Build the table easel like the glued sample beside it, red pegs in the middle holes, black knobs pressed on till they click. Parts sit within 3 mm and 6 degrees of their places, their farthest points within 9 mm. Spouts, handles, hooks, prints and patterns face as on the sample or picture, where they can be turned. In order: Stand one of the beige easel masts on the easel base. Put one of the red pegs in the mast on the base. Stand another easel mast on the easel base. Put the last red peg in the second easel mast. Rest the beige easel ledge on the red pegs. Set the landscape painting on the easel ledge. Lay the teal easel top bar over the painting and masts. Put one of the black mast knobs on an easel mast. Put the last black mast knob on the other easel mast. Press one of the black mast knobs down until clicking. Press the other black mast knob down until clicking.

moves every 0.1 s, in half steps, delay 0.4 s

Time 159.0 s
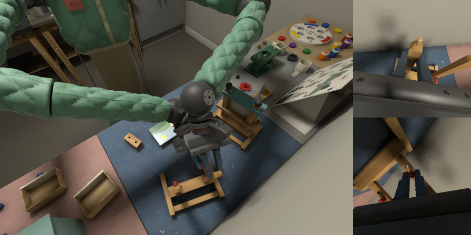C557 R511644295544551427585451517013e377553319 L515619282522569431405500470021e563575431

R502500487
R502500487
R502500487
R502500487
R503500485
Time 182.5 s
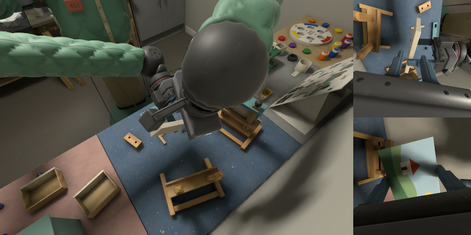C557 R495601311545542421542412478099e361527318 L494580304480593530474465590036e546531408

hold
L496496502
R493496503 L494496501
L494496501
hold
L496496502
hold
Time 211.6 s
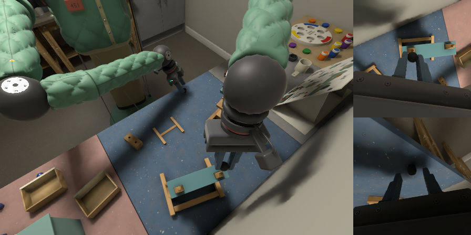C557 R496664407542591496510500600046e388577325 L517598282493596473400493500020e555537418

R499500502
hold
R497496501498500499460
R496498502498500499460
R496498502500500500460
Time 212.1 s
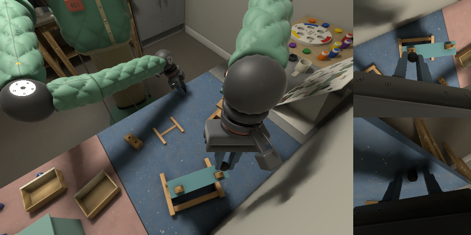C557 R497669407542591496510500600046e389580326 L517598282493596473400493500020e555537418

R499496502500500500460
R499496502500500500479
hold
hold
hold
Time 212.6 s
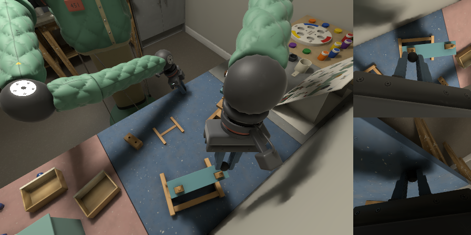C557 R497669407542591496510500600020e389580326 L517598282493596473400493500020e555537418

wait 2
R497490501
R496482499
R496470492501502498500
R495460479
R491456457503504499500
R487456435504508501500
R485456417507510500500
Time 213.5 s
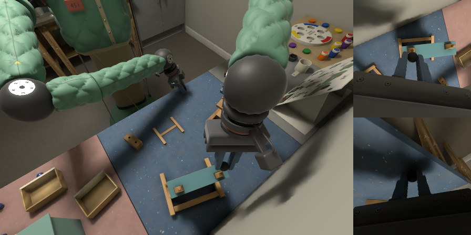C557 R497667407542591496510500600020e389579326 L517598282493596473400493500020e555537418

R484456407507512500500
R485456409506512499500
R487454413504512501500
R488450414504512501500
R488446412504512501500
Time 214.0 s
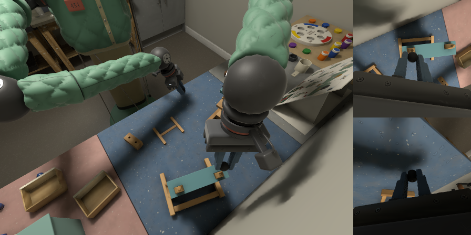C557 R495656393542591497515496599020e378571320 L517598282493596473400493500020e555537418

R487444409504512501500
R488442412504512501500
R489440410505514503500
R491442411505514503500
R492442412503512502500
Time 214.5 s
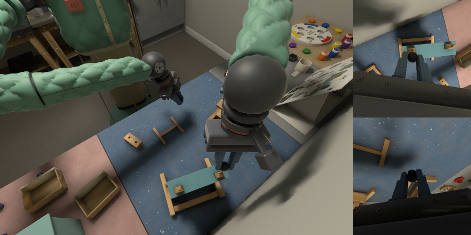C557 R492644368542591497527491596020e361561314 L517598282493596473400493500020e556537419

R494442411503512502500
R494442411502514504500
R493444408502514504500
R496446407502514504500
R495450409501514506500
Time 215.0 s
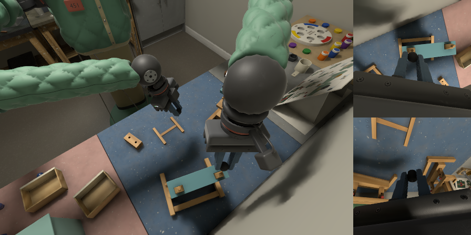C557 R490628342539592496538488592020e349552312 L517598282493596473400493500020e556537419

R496454410499514504500
R499458410501514503500e515488503
R499460407499514504500
R498462404499514504500
R500466398499514504500
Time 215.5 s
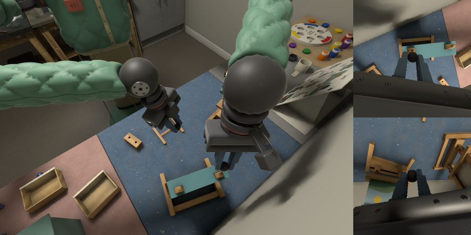C557 R489614317534594494550487585020e345546312 L517598282494596473400493500020e556537419

R500472398498514506500
R499478407499512504500
R501482418498508503500
R500490444499504502500
R498492467
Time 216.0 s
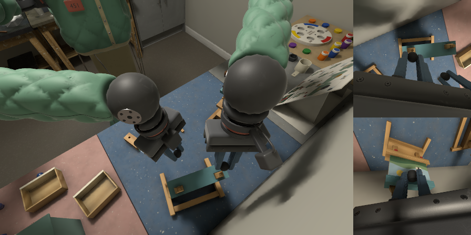C557 R489604290529595490562489578020e347541313 L517598282494596473400493500020e556537419

R497494486498502499500
hold
hold
hold
R497498501
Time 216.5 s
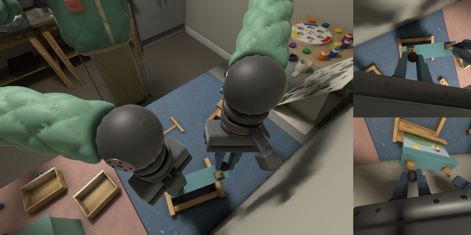C557 R490601270526596489567491574020e353541314 L517598282493596473400493500020e556537419

L497500498
L496502495
L496504495498500499500
L498504496
L498504496498500499500
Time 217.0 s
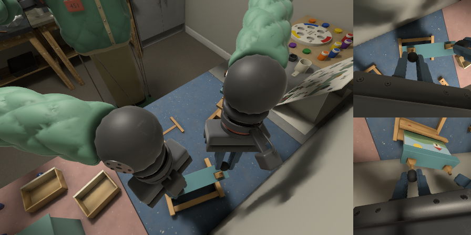C557 R490601269526596488567491573020e354541314 L517598282493596473400493500020e556537419

L497504493497500498500
R499500504499500502500 L497504493
R499504504 L496504495
R499506504 L497504498
R498506503 L497504501
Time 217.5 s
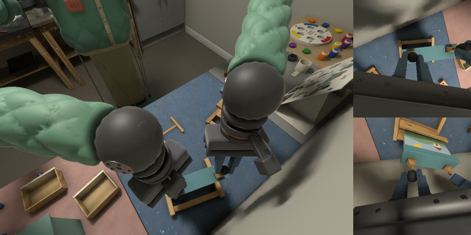C557 R490601269526596488567491573020e354541314 L517600280494596472400494500020e555538418

R496506502 L496506502
R496506502 L496506502
R495506504 L498506503
R495508504 L498510503
R496508502 L498508503
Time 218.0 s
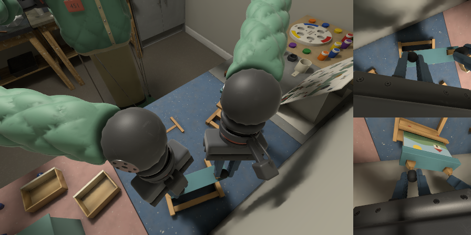C557 R491603270525596487567492573020e354542314 L517603278495596471400494500020e555539417

R498506503 L496506502498498499500
R496496502 L496496502500500500500
hold
L497498501500500500500
hold
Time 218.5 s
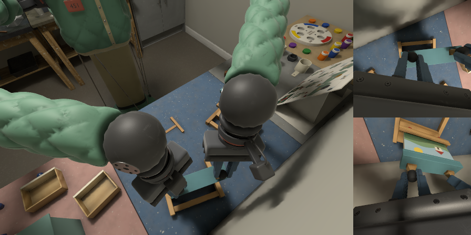C557 R490606270525596487567492573020e354543314 L517605279495596471400494500020e555541417

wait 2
R498498503500500500521 L496496502500500500521
R499498502
hold
L497496501498500499500
hold
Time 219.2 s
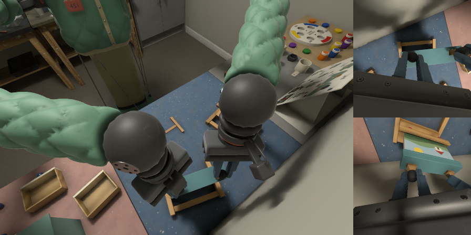C557 R490606270525596487567492573020e354543314 L517605279494596471400494500020e555541417

R497492501 L497492501
R498488499 L497488498
R502480497 L497480493
R506474492 L498472489
R504474491 L500474490
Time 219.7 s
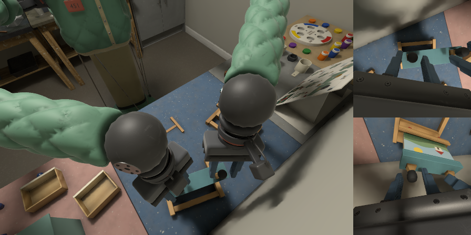C557 R490606270525596487567492573041e354543314 L517605279495595471400494500041e555541417

R502480494 L497480493
R501488498 L497486498
hold
L499496502
R496496502500500500460 L499498502500500500460
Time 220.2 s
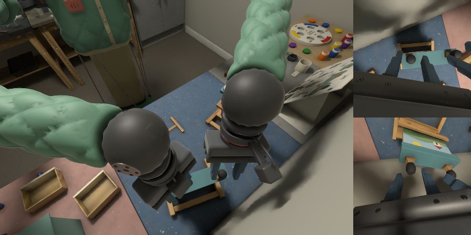C557 R492601268525596487567492573041e356542314 L517601276495595471400494500041e554539416

hold
hold
hold
hold
hold
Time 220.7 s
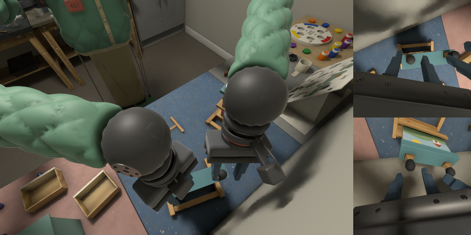C557 R492600268525596488568492573038e357541314 L517600276495595471400494500041e554539415

hold
R498500503 L496500502
R498504503 L496504502
R495508504 L496506502
R495510504 L497508505
R493516510 L493516510
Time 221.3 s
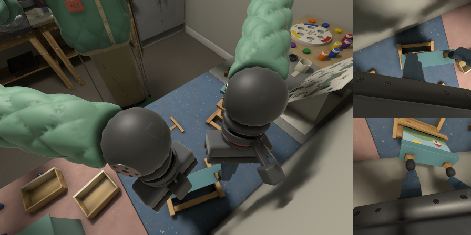C557 R492600268525596488568492573000e357541314 L517600276495595471400494500000e554539415

R491526513 L491524513
R491534513 L490532515
R492542512 L491540513
L494542508
L498542503
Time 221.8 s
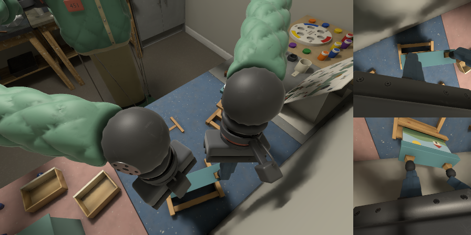C557 R492601269525596487567492573000e356542314 L517601277495595470400494500000e554540416

R501534498 L499534497
R502526494 L500526493
R502518494 L500518493
R501512496 L498510496
R497510501 L497508501
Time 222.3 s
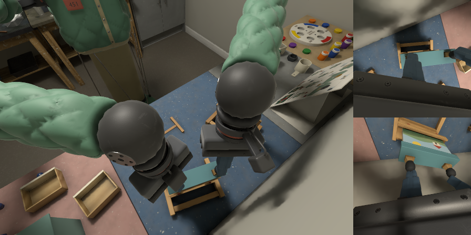C557 R490601271526595486568492573000e355542314 L515601279495595468400495500000e555540417

hold
hold
hold
hold
hold
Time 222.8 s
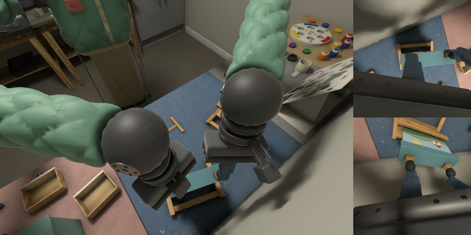C557 R492601269525596487567492573000e357542314 L516601276494595470400494500000e554540415

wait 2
R497508501 L496506502
L497504501
R497506501 L497502501
R497504501 L496500502
R497502501 L496496502
R496498502 L496492502
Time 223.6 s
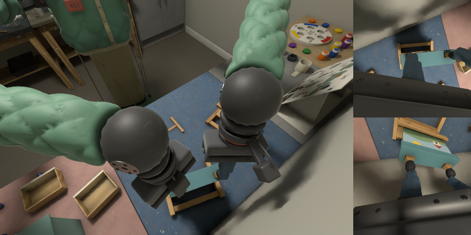C557 R492601269525596487567492573000e356542314 L516601277495595470400494500000e554540416

R496492502 L496484502
R496486502 L497474508
R491478506499500497500 L497466525496500499500
R484470513498500496500 L497462544493500500540e516494526
R473464525496500495500 L500458560494500501540e523492540
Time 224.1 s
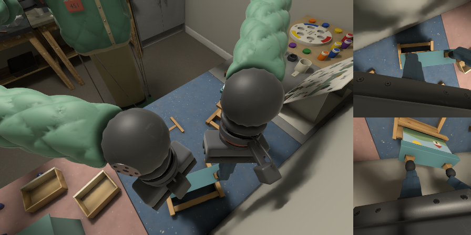C557 R492601268525596487567492573000e356542314 L516601276494595471400494500000e554540415

R462462534496500495540 L506452572497500501540e526490550
R450460538498500496540 L513452570502500501540
R441458537501500498540 L520452560506500499540
R443458526503500502540 L518464537508500498540
R448460515504500505540 L512476521507500500540
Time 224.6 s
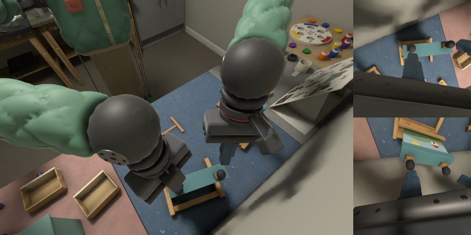C557 R489596271527595486567492574000e351539314 L517592285494594467400494500006e559535425

R461468507504500505540e492488502 L506486509503500499524
R477476506504500505540
R489486505501500503526
hold
hold
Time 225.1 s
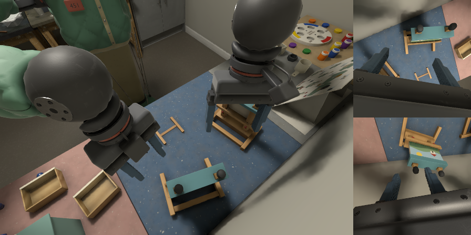C557 R475585279527595486567491573064e335533313 L521582298495595470400494500106e564532435

L496496502
hold
hold
R496498502
hold
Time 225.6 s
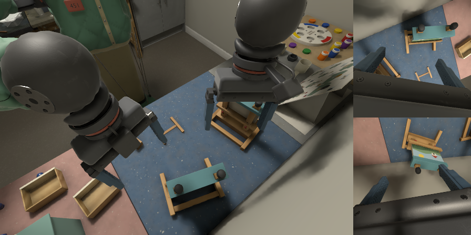C557 R473582280525596487568492573110e334530314 L522581298495595471400495499110e564531436

R494498501
hold
hold
hold
hold
hold
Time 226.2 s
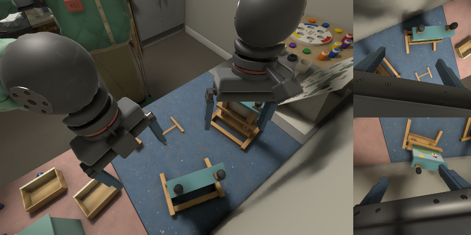C557 R472582280525596487568492573110e333530314 L522581298495595471400495500110e564531436

hold
hold
hold
hold
hold
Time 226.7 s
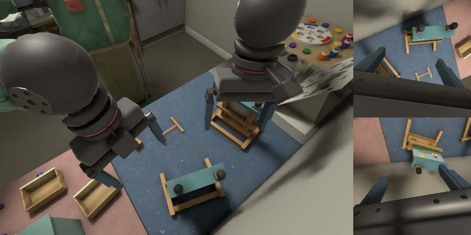C557 R472582280525596487568492573110e333530314 L522581298495595471400495500110e564531436

hold
hold
hold
hold
hold
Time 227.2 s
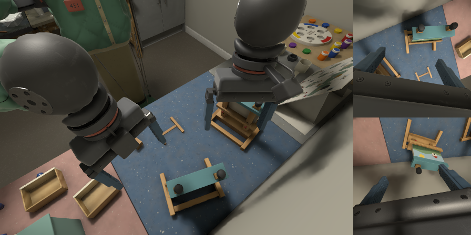C557 R472582280525596487568492573110e333530314 L522581298495595471400495500110e564531436

done
